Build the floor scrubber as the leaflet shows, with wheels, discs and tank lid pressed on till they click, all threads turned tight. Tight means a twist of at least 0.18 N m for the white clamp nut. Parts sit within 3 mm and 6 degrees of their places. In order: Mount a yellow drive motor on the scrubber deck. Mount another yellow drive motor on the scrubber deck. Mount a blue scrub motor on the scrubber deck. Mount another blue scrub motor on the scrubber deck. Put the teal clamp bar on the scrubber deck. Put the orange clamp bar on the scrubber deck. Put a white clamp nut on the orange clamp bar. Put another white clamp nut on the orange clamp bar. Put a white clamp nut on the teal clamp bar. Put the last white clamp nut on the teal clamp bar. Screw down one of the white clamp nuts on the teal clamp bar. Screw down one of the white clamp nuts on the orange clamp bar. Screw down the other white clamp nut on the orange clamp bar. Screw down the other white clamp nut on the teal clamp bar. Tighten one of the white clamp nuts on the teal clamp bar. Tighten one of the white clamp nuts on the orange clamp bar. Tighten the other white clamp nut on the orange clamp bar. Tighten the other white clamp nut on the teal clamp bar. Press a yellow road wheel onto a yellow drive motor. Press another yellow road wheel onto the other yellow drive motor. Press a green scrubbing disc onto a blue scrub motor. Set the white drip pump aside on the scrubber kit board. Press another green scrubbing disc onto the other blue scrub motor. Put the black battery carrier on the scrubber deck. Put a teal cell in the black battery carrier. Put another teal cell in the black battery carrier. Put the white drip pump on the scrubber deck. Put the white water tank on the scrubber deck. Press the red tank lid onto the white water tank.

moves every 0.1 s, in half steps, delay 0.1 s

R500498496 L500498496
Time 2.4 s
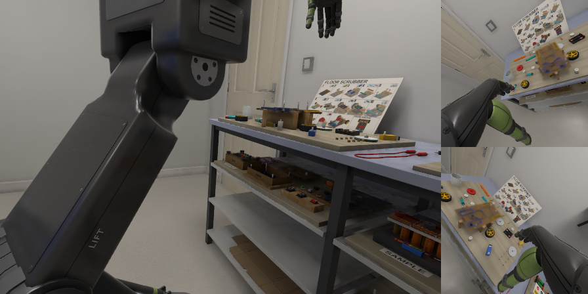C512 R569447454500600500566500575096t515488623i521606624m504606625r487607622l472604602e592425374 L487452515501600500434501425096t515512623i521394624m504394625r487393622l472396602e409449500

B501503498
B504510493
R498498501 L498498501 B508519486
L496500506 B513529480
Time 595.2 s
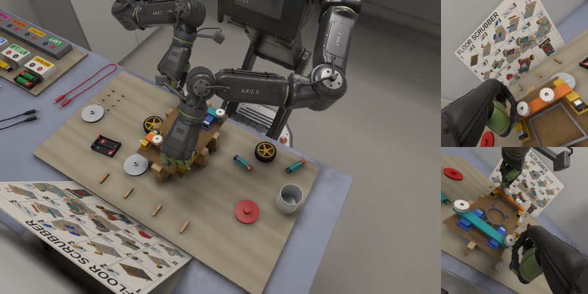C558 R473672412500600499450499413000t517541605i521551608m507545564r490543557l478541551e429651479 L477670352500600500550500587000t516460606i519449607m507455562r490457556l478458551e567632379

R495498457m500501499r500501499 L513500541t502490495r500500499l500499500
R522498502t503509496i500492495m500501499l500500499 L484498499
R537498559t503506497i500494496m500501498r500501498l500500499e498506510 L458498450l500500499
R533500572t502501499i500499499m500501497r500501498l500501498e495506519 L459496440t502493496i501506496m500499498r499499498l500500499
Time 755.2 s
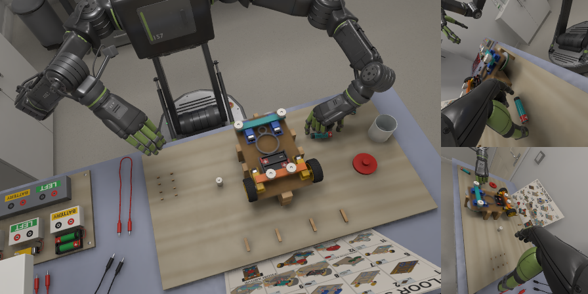C563 R435662348500600500586500449096t515488623i521606624m504606625r487607622l472604602e355658378 L558708369501597476600500504054t515500624i515406625m506457574r490460566l478461559e564666449

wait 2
L498498501
hold
Lt500494500i500507500
Lt500488500i500513500
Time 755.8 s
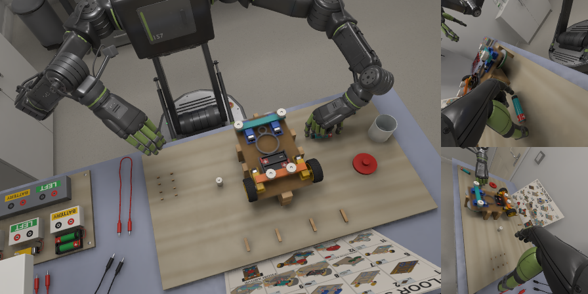C563 R435662348500600500586500449096t515488623i521606624m504606625r487607622l472604602e355658378 L558711368501597476600500505054t515500624i515406625m506457574r490460566l478461559e563667449

Lt500488500
Lt500496500i500504500
Lt501491500i501509500m500500498r500500498l501499498
Lt501485499i501516499m500500497r500500497
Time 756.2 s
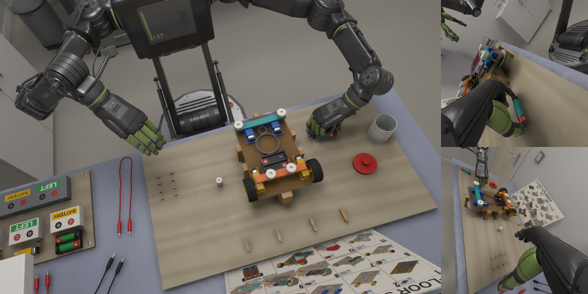C563 R435662348500600500586500449096t515488623i521606624m504606625r487607622l472604602e355658378 L558711368501597476600500505041t515492624i515415625m506457574r490460566l478461559e563667449

Lt501483499i501517499m500500497r500500497l501499497
Lt501481498i502518498m500500497r500500497
Li502518498m500500497r500500497l500500498
Lm500500497r500500497l500500498
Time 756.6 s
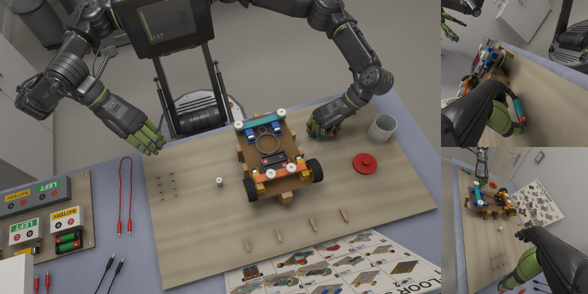C563 R435662348500600500586500449096t515488623i521606624m504606625r487607622l472604602e355658378 L558711368501597476600500505039t515491624i515417625m506457570r490460562l479460556e563667449

Lm500500497r500500497l500500498
L498490501
L498460501m500500497r500499497l500499498
L493424497
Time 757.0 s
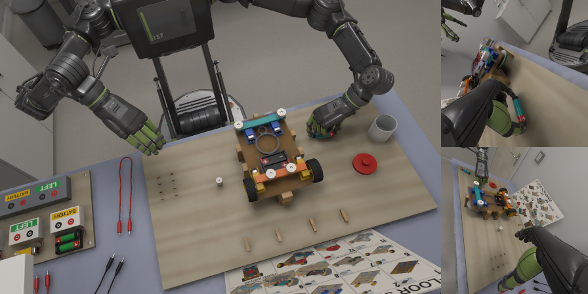C563 R435662348500600500586500449096t515488623i521606624m504606625r487607622l472604602e355658378 L558709368501597476600500505039t515491624i515417625m506457567r490460559l479460554e563667449

L477402484499498498500m500500497l500499498e497458482
L454400466499494498500m500499498r499499499
L428424443502490499500
L411452426500486500500
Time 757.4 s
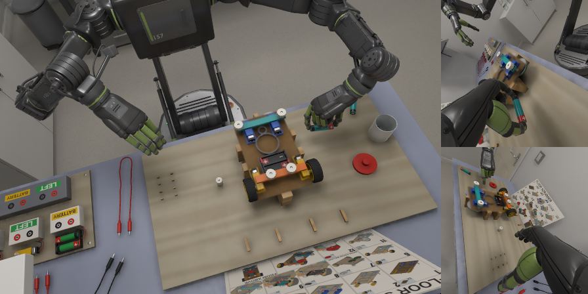C563 R435662348500600500586500449096t515488623i521606624m504606625r487607622l472604602e355659378 L552690363502597475600500508040t515491624i515417625m507456563r490458557l478459552e563659445

L404468419500486500500m500499499r500499499l500499499
L402470420500486500500
Re502500499 L403474421500486500500e451478434
L412480430497486500500
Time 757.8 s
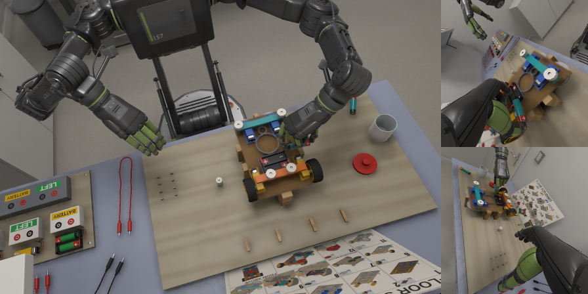C563 R434662348500600500586500449096t515488623i521606624m504606625r487607622l472604602e355658378 L531683346504597477598500519040t515491624i515417625m506455562r490457556l478458551e554656431

L435502450497490500500
L463524472498494501500
L488522489
L497506500
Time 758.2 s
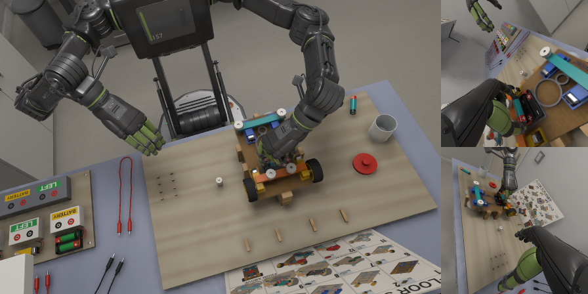C563 R434662348500600500586500449096t515488623i521606624m504606625r487607622l472604602e355659378 L519685336506597477597500525040t515491624i515417625m506455562r490457556l478458551e546655422

hold
hold
L500498503
hold
hold
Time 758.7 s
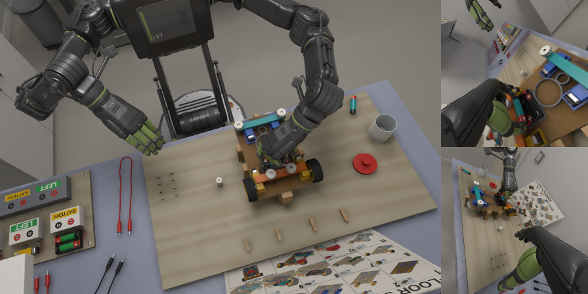C563 R434662348500600500586500449096t515488623i521606624m504606625r487607622l472604602e355658378 L519685336506597476597501525040t515491624i515417625m506455562r490457556l478458551e546655422

L502498503
hold
L500498503
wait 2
L497500502499498498500
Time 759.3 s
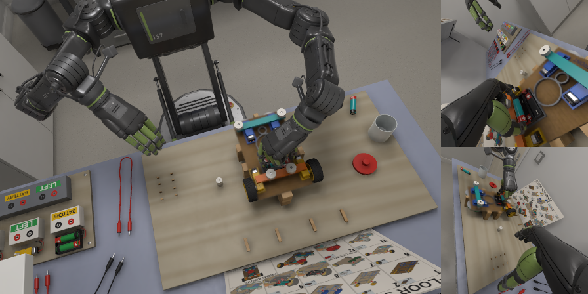C563 R434662348500600500586500449096t515488623i521606624m504606625r487607622l472604602e355659378 L519686336506597476597501525040t515491624i515417625m506455562r490457556l478458551e546655422

L496504501499494498500
L497506502499494498500
L500506503
L500508503
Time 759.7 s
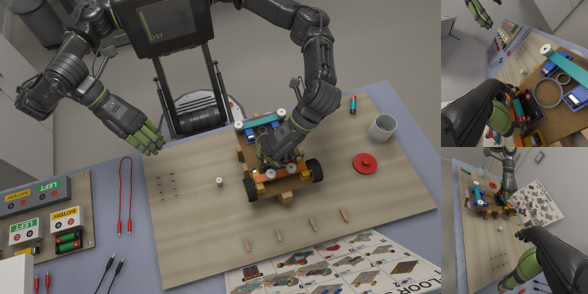C563 R434662348500600500586500449096t515488623i521606624m504606625r487607622l472604602e355659378 L519687336507597476596500528040t515491624i515417625m506455562r490457556l478458551e547656423

L500508503
L500506503
L500498503
hold
